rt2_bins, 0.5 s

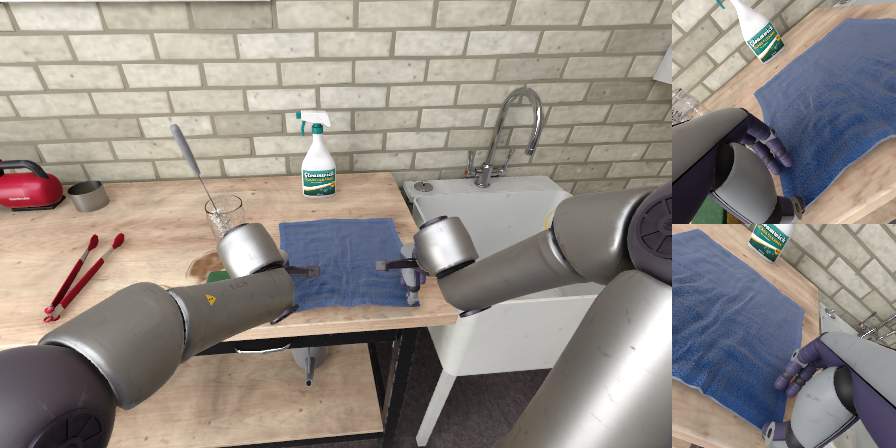R 350 -475 31, -2 -4 -100, 77 -64 1, 38, tips 17 24 137, 25 78 138, 5 79 138, -14 78 134. L 494 -244 31, 0 0 -100, -85 53 0, 35, tips 17 -26 137, 25 -77 138, 6 -77 138, -14 -78 134. Camera 41 -52 560, 65 -48 -58, -59 -80 0

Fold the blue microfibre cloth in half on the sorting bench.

0 127 128 115 128 128 128 172 128 126 128 128 129 128 128 127 128 128 128 128 129 128 116 128 128 128 170 128 128 128 128 128 128 128 127 128 128 128 128
